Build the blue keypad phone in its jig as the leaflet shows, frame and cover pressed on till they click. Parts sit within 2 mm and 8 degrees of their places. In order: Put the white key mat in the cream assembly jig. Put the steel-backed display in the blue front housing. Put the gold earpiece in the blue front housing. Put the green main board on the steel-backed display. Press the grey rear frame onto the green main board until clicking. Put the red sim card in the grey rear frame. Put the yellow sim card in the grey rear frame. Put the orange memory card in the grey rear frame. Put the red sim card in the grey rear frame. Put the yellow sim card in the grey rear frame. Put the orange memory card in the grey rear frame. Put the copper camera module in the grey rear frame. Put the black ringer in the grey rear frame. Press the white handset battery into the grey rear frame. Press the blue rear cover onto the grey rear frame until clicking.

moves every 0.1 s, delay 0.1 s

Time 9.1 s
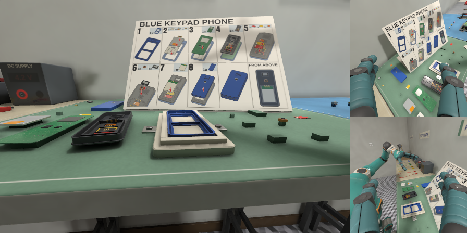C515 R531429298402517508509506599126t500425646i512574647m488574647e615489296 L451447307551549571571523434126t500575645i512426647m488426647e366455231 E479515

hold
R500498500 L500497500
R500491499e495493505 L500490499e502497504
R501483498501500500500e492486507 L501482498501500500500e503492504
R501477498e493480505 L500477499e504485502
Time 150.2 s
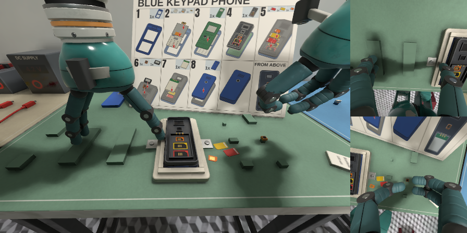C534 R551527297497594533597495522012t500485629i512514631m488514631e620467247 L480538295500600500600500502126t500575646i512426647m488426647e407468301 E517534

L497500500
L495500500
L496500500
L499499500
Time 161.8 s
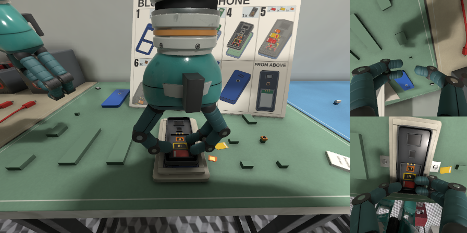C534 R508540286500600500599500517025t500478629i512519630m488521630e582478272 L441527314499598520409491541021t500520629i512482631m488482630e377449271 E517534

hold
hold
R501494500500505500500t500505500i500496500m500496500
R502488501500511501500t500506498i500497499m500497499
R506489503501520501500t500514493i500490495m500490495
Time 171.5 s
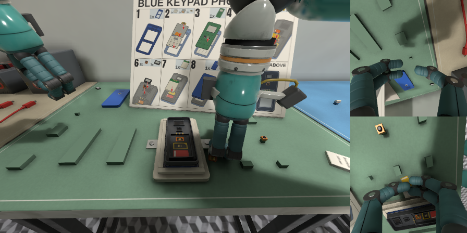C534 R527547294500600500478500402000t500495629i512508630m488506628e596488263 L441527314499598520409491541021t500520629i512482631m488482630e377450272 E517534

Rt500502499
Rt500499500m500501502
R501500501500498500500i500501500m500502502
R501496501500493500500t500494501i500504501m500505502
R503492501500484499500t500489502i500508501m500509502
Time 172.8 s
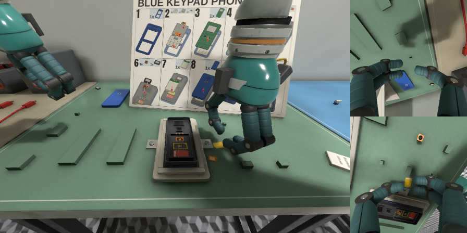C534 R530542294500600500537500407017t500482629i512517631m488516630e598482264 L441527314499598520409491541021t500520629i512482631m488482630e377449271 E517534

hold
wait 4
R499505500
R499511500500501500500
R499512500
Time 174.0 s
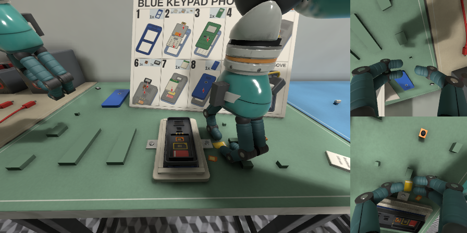C534 R530547294500600500536500407017t500482629i512516630m488516630e597485263 L441527314499598520409491541021t500520629i512482631m488482630e377449272 E517534

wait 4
Rt500505500i500495500m500495500
hold
Rt500505500
Rt500503500i500496500m500495500
Rt500498500i500496500m500500501
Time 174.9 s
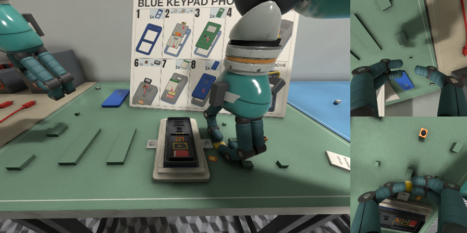C534 R530547294500600500536500407009t500486629i512512630m488513630e597485263 L441527314499598520409491541021t500520629i512482631m488482630e377449272 E517534

Ri500495500
Ri500495500
Rt500501500i500501500m500499500
Rt500503499i500499499m500498499
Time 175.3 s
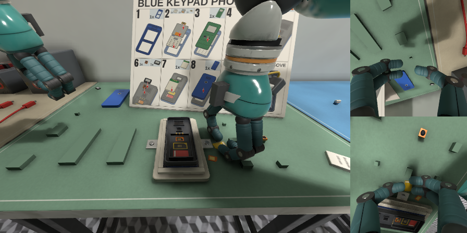C534 R530547294500600500536500407008t500486629i512509630m488512630e597485263 L440527314499598520409491541021t500520629i512482631m488482630e377450272 E517534

Rt500504499
Ri500498499m500497499
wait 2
R500495501
R500489501
R500485500501496500500
R499486500501490500500
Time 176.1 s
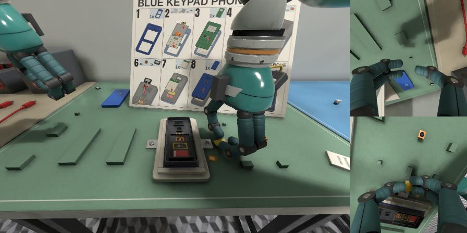C534 R530544294500600500537500407007t500487629i512508630m488513631e597484264 L440527314499598520409491541021t500520629i512482631m488482630e377449271 E517534

R498487499502480500500
R496488499503470500500
R494489498503463500500
R492490497503459500500
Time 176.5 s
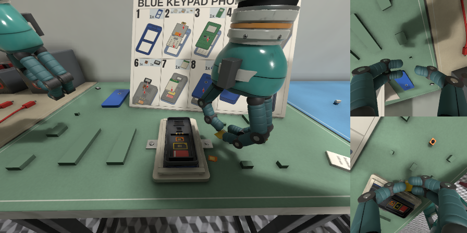C534 R528538294499600504567503426006t500487629i512507629m488513631e598480264 L441527314499598520409491541021t500520629i512482631m488482630e377449271 E517534

R491491497503459499500
R490492498503459499500
R489493498502459498500
R488493497502459498500t500503499i500499500m500495498
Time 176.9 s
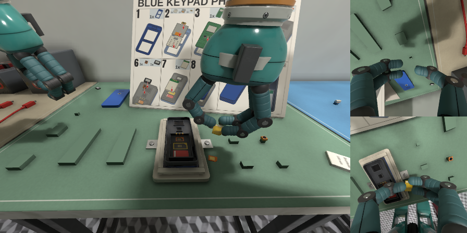C534 R524534293498600507598504480006t500487629i512507629m488513631e597475266 L441527314499598520409491541021t500520629i512482631m488482630e377449271 E517534

R487494496502459498500
R487496497501458498500
R487497497501459497500
R487499497501459497500
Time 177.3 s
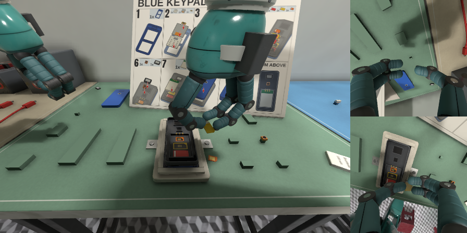C534 R519532292497600507591500541006t500487630i512506629m488512631e593472268 L441527314499598520409491541021t500520629i512482631m488482630e377449271 E517534

R486501497500458497500
R487502497499459497500
R487502497498459497500
R487503498498459498500
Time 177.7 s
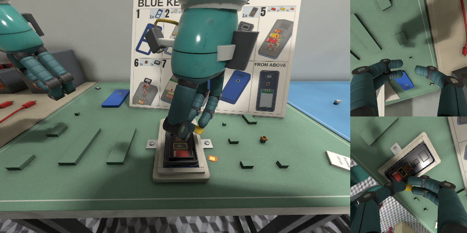C534 R513532290498600505549497587006t500487630i512506629m488512631e587470271 L441527314499598520409491541021t500520629i512482631m488482630e377449272 E517534

R488504498498461498500
R490505498498466498500
R493508498498475499500
R497510499499485500500
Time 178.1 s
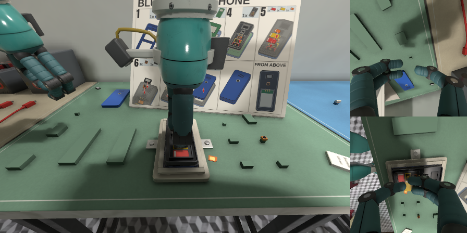C534 R508534289500600501496499600006t500487630i512506629m488512631e581469273 L441527314499598520409491541021t500520629i512482631m488482630e377449271 E517534

R500507500500493500500
R500502500
hold
R500500500500500500500
R500500500
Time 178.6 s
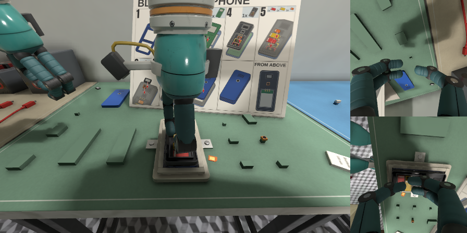C534 R507537289500600500486500599006t500487630i512506629m488512631e580471273 L440527314499598520409491541021t500520629i512482631m488482630e377449271 E517534

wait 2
R499506500
R499511500500499500500
hold
R500502500
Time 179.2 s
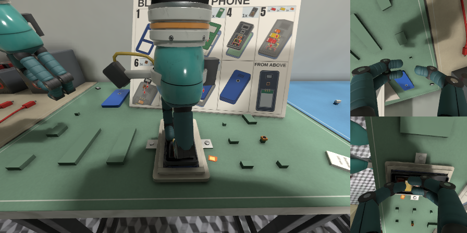C534 R507539289500600500486500599006t500487630i512506629m488512631e580472273 L440527314499598520409491541021t500520629i512482631m488482630e377449271 E517534

hold
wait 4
Rt500502499m500497499
Rt500501500m500499500
Rt500498500i500502500m500502500
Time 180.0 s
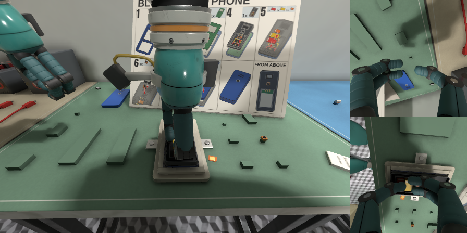C534 R507539289500600500486500599006t500487630i512506629m488513631e580472273 L441527314499598520409491541021t500520629i512482631m488482630e377449271 E517534

Rt500497500i500503500m500503500
Rt500495500i500506500m500505500
Ri500508501m500503500
Rt500498500i500507501m500502499
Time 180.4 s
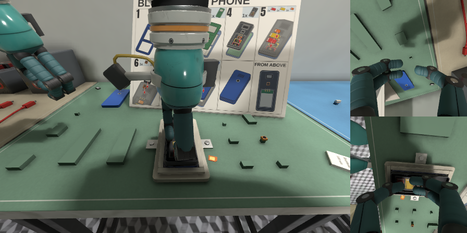C534 R507539289500600500486500599013t500483630i512510629m488516632e580472273 L441527314499598520409491541021t500520629i512482631m488482630e377449271 E517534

Rm500500499
hold
hold
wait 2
R500497500
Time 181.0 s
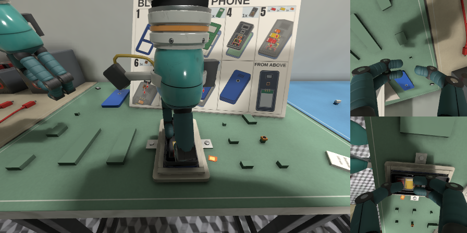C534 R507539289500600500486500599017t500482630i512516630m488517631e580472273 L441527314499598520409491541021t500520629i512482631m488482630e377449271 E517534

R500493500
R500491500
R500491501
R500494501
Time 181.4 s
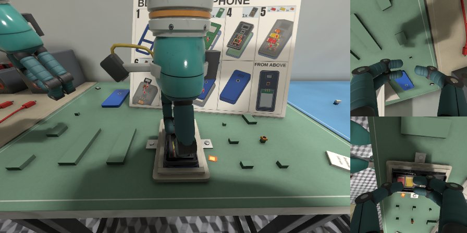C534 R507537289500600500486500599017t500482630i512516630m488517631e580471273 L441527314499598520409491541021t500520629i512482631m488482630e377449271 E517534

hold
hold
R501494500500506500500t500497500i500504500m500504500
R504489500500514499500t500488500i500513500m500512500
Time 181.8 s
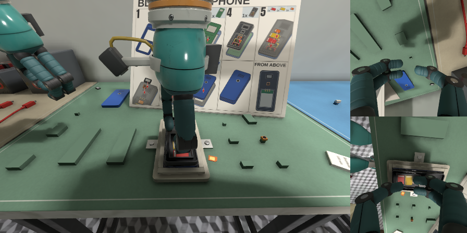C534 R507535289500600500487500599018t500482630i512516630m488517631e580470274 L441527314499598520409491541021t500520629i512482631m488482630e377449271 E517534

R509490501500524499500t500483504i500520507m500520507
R514494503500533499500t500482511i500524516m500524516
R517496504500539498500t500474515i500526514m500526514
R518497504501541498500t500472511i500523508m500523508
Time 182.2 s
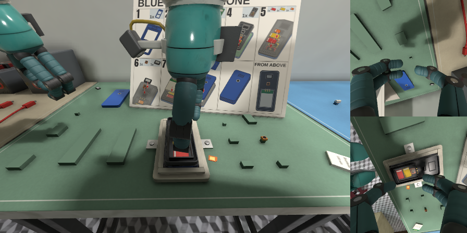C534 R511532290501600500520500598052t500466635i512535638m488535639e583468273 L441527314499598520409491541021t500520629i512482631m488482630e377449271 E517534

R519498503501542498500t500471505i500524502m500524502
R519499503501542498500t500477501i500523501m500523500
R518500503501542498500i500516500m500515500
R518501503502541498500m500507499
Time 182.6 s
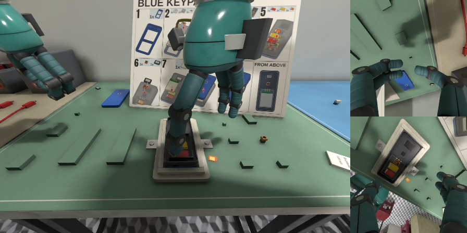C534 R519531291504600500574497567119t500431646i512567647m488567647e588467271 L441527314499598520409491541021t500520629i512482631m488482630e377449271 E517534

R517502503502538498500
R515502503502533499500
R510502502501524499500
R506501502501516499500
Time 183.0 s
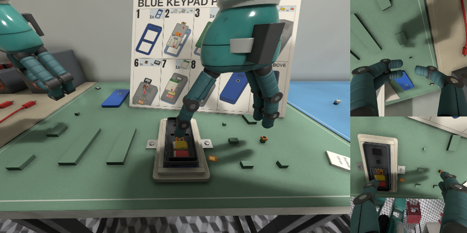C534 R527531293506600500599494511126t500425646i512574647m488574646e593468268 L441527314499598520409491541021t500520629i512482631m488482630e377449271 E517534

R503501501
R501500500500502500500
hold
hold
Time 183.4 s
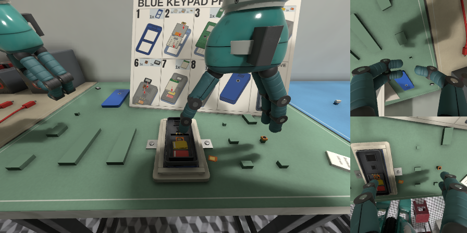C534 R528532293507600500600493501126t500425646i512574647m488574646e595468268 L440527314499598520409491541021t500520629i512482631m488482630e377449271 E517534

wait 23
R500507501
R500514501
R500513500
R500508500
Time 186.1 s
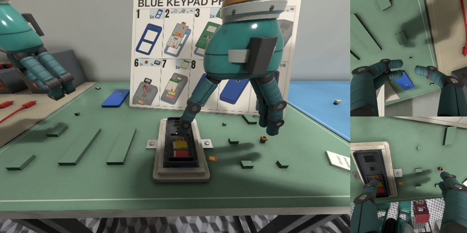C534 R528534293507600500600493501126t500425646i512574647m488574646e594470268 L440527314499598520409491541021t500520629i512482631m488482630e377450272 E517534

R500505499
R500502497
R500500496
R499500496
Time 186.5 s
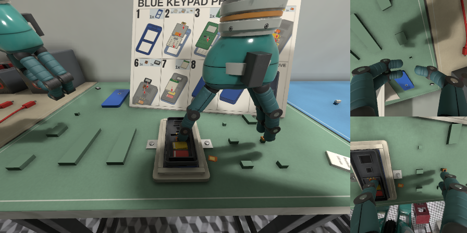C534 R528537293506600500600494501126t500425646i512574647m488574646e594471268 L441527314499598520409491541021t500520629i512482631m488482630e377449271 E517534

R499501495
R500501495
hold
R500500499
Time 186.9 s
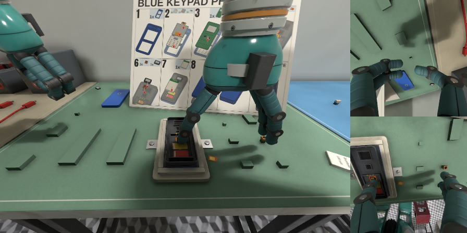C534 R528537291506600500600494501126t500425646i512574647m488574646e595471267 L440527314499598520409491541021t500520629i512482631m488482630e377450271 E517534

R500495500
R500490500
R500487500
R500488500
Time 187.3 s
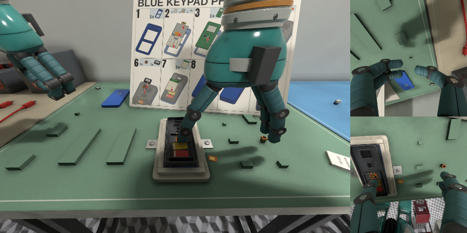C534 R528535291506600500600494501126t500425646i512574647m488574646e595470268 L441527314499598520409491541021t500520629i512482631m488482630e377449271 E517534

R500493500
hold
hold
hold
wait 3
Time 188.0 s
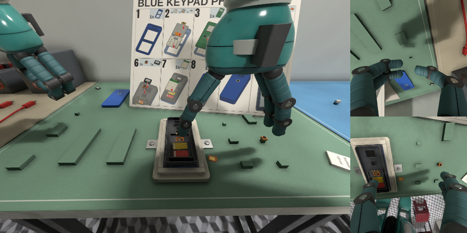C534 R528531291507600500600493501126t500425646i512574647m488574646e595468268 L441527314499598520409491541021t500520629i512482631m488482630e377449271 E517534

R497507499
R495513497
R496513497
R498509499500501500500
R500505498500506500500
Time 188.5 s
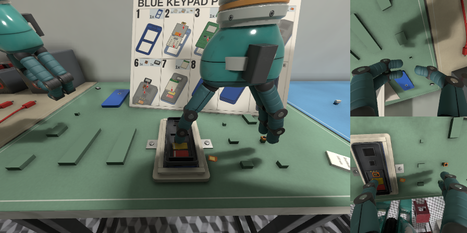C534 R527535290507600500600493501126t500425646i512574647m488574646e594471268 L440527314499598520409491541021t500520629i512482631m488482630e377449271 E517534

R500502496500511500500
R502501497500508500500
R503501500500503499500
hold
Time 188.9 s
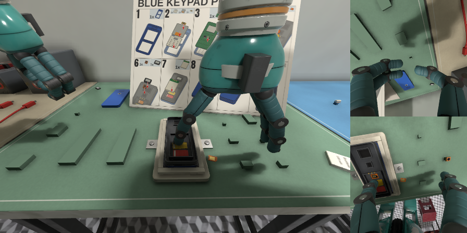C534 R527537289506600499599494490126t500425646i512574647m488574646e594472268 L440527314499598520409491541021t500520629i512482631m488482630e377450272 E517534

R501500500t500501500
R500495500
R500490500
R500488500
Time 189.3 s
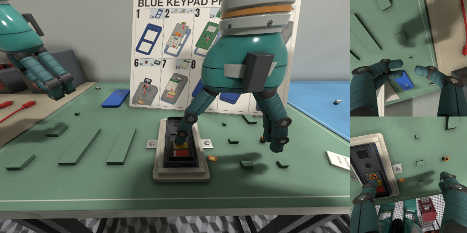C534 R527536289507600499599493490126t500425645i512574647m488574646e594471268 L441527314499598520409491541021t500520629i512482631m488482630e377450272 E517534

R500488500
hold
R500498500
hold
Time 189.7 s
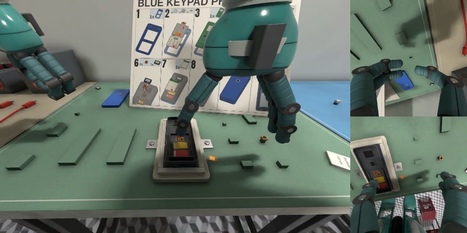C534 R527531289507600499599493490126t500425645i512574647m488574646e594469268 L441527314499598520409491541021t500520629i512482631m488482630e377449271 E517534

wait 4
R496506498
R494512496e496504502
R495513496
R498509498500501500500
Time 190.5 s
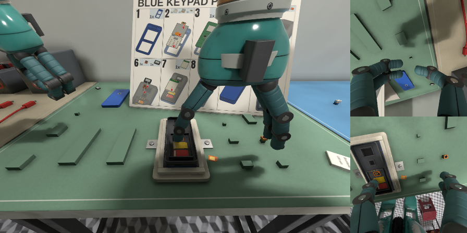C534 R526535288507600499599493490126t500425645i512574647m488574646e593470268 L440527314499598520409491541021t500520629i512482631m488482630e377449272 E517534

R499505498500507500500
R500502497500511500500
R501501497500509500500
R502501498500505500500
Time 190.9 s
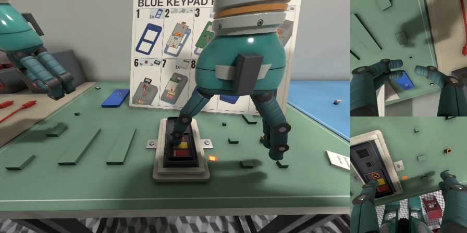C534 R525536287507600498598493481126t500425645i512574647m488574646e593471268 L441527314499598520409491541021t500520629i512482631m488482630e377449271 E517534

hold
R501499500
R501495500
R500490500
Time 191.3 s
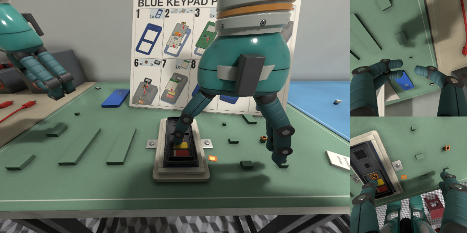C534 R526536286507600498597493477126t500425645i512574647m488574646e594472268 L441527314499598520409491541021t500520629i512482631m488482630e377449271 E517534

R500487500
R500488500
R500493500
hold
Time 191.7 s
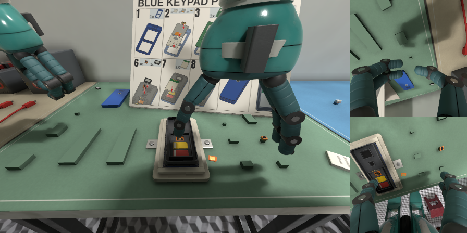C534 R526531286507600498597493477126t500425645i512574647m488574646e594469268 L441527314499598520409491541021t500520629i512482631m488482630e377449271 E517534

hold
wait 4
R510501497
R521502494
R530507491
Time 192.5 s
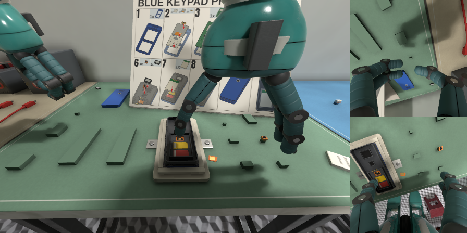C534 R527531286507600498597493477126t500425645i512574647m488574646e595468267 L440527314499598520409491541021t500520629i512482631m488482630e377449271 E517534

R533513490
R524518493
R512519497
R504516499
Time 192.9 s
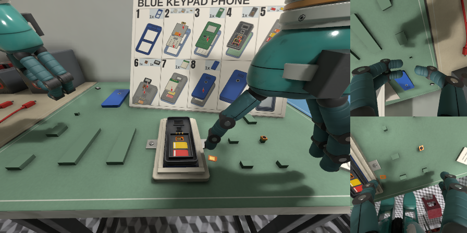C534 R539535282507600498597493477126t500425645i512574647m488574646e606471260 L441527314499598520409491541021t500520629i512482631m488482630e377449271 E517534

R501512500
R500507500
R501502500
R504500500
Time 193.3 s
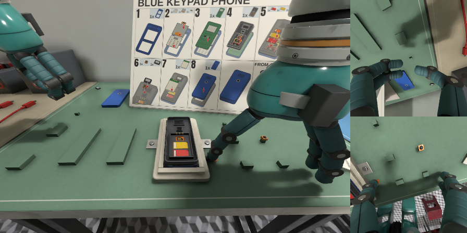C534 R541541282507600498597493477126t500425645i512574647m488574646e607474259 L440527314499598520409491541021t500520629i512482631m488482630e377449271 E517534

R506501500
R508501500
R508500500
R505500500t500501501
